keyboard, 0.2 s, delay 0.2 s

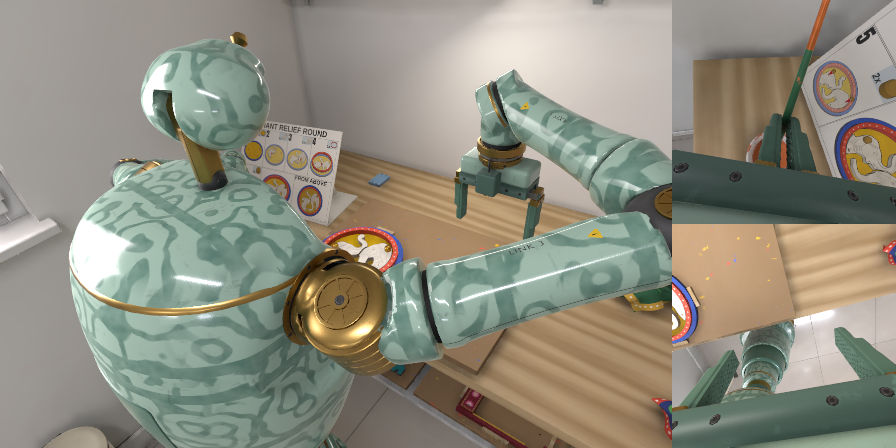R 213 451 589, 0 100 0, 73 0 -68, 110. L -440 694 1213, -31 75 58, 87 -2 49, 8. Base. Camera 1597, -8 58 81, 99 13 0

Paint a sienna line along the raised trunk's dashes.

L> d33 r9 s20 e1 x7
